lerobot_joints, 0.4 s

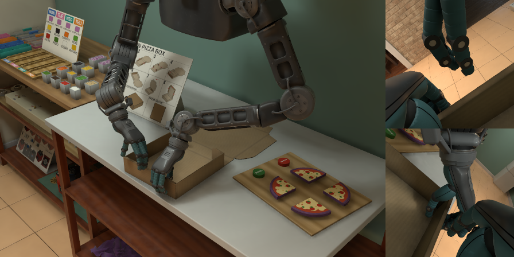R joints 5 20 -44 103 44 -62 -55, 346 22 951, 12 5 -99, -4 100 4, 95, tips 15 -10 124, 22 95 127, 4 104 125, -13 105 121. L joints -5 37 -55 111 -21 -63 75, 319 134 887, -1 0 -100, -100 -7 1, 25, tips 15 -27 124, 21 -66 125, 4 -67 125, -13 -67 122. Torso joints 592. Base. Camera 1133 1084 1793, -62 -62 -49, -71 71 0
{"right_j1.pos": 5.0, "right_j2.pos": 19.8, "right_j3.pos": -44.4, "right_j4.pos": 103.0, "right_j5.pos": 44.1, "right_j6.pos": -61.5, "right_j7.pos": -54.7, "right_grip.pos": 99, "right_thumb_x.pos": 15.0, "right_thumb_y.pos": -10.2, "right_thumb_z.pos": 123.6, "right_index_x.pos": 21.7, "right_index_y.pos": 94.6, "right_index_z.pos": 127.0, "right_middle_x.pos": 4.1, "right_middle_y.pos": 104.4, "right_middle_z.pos": 125.2, "right_ring_x.pos": -12.5, "right_ring_y.pos": 104.8, "right_ring_z.pos": 121.4, "left_j1.pos": -5.5, "left_j2.pos": 36.9, "left_j3.pos": -55.3, "left_j4.pos": 111.0, "left_j5.pos": -20.7, "left_j6.pos": -63.2, "left_j7.pos": 75.2, "left_grip.pos": 26, "left_thumb_x.pos": 15.1, "left_thumb_y.pos": -26.7, "left_thumb_z.pos": 124.3, "left_index_x.pos": 20.8, "left_index_y.pos": -66.3, "left_index_z.pos": 125.5, "left_middle_x.pos": 3.7, "left_middle_y.pos": -66.5, "left_middle_z.pos": 125.0, "left_ring_x.pos": -12.7, "left_ring_y.pos": -66.8, "left_ring_z.pos": 121.8, "t1.pos": 591.7, "forward.pos": 0.0, "left.pos": 0.0, "turn_left.pos": 0.0}

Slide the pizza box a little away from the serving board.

{"right_j1.pos": 4.6, "right_j2.pos": 18.8, "right_j3.pos": -39.6, "right_j4.pos": 92.4, "right_j5.pos": 66.8, "right_j6.pos": -55.3, "right_j7.pos": -69.8, "right_grip.pos": 100, "right_thumb_x.pos": 15.0, "right_thumb_y.pos": -10.3, "right_thumb_z.pos": 123.6, "right_index_x.pos": 21.4, "right_index_y.pos": 103.8, "right_index_z.pos": 125.1, "right_middle_x.pos": 4.3, "right_middle_y.pos": 104.0, "right_middle_z.pos": 125.0, "right_ring_x.pos": -12.5, "right_ring_y.pos": 104.8, "right_ring_z.pos": 121.4, "left_j1.pos": -5.0, "left_j2.pos": 37.1, "left_j3.pos": -55.3, "left_j4.pos": 110.6, "left_j5.pos": -20.1, "left_j6.pos": -62.5, "left_j7.pos": 74.7, "left_grip.pos": 26, "left_thumb_x.pos": 14.5, "left_thumb_y.pos": -26.2, "left_thumb_z.pos": 124.1, "left_index_x.pos": 20.7, "left_index_y.pos": -66.4, "left_index_z.pos": 125.5, "left_middle_x.pos": 3.8, "left_middle_y.pos": -67.4, "left_middle_z.pos": 125.0, "left_ring_x.pos": -12.7, "left_ring_y.pos": -66.9, "left_ring_z.pos": 121.8, "t1.pos": 592.0, "forward.pos": 0.0, "left.pos": 0.0, "turn_left.pos": 0.0}
